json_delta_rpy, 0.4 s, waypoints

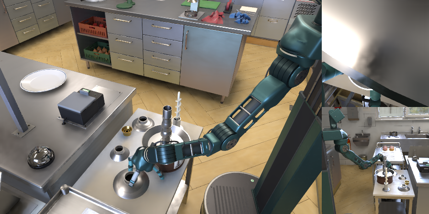R 637 219 36, 33 7 -94, -65 74 -17, 110, tips 0 -39 152, 99 57 134, -32 18 153. Base. Camera 503 794 881, 5 -78 -62, -100 -7 2

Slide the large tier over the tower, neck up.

{"arm": {"position": {"x": 0.1, "y": -0.5, "z": 101.9}, "rotation": {"roll": 0.1, "pitch": 0.1, "yaw": 0.0}, "grip": 0.64, "thumb": {"thumb_x": 0.0, "thumb_y": 9.9, "thumb_z": -2.1}, "index": {"index_x": 0.0, "index_y": 0.1, "index_z": -0.1}, "middle": {"middle_x": 11.6, "middle_y": -6.5, "middle_z": -3.3}}}
